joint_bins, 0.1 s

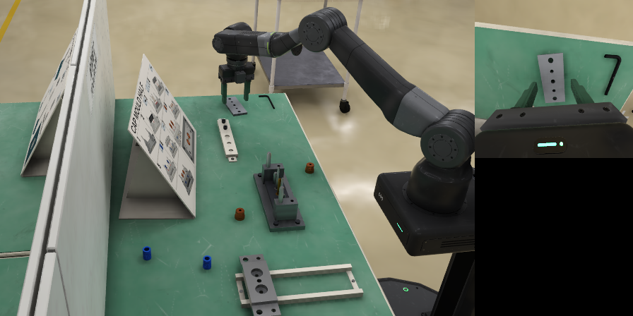R joints 49 74 30 0 76 30, 492 -604 34, 0 0 -100, -98 -19 0, 68. Torso joints 444. Base. Camera 797 1026 917, -16 -81 -56, -99 17 4

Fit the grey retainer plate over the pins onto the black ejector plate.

128 129 128 128 127 128 157 128 128 128 128
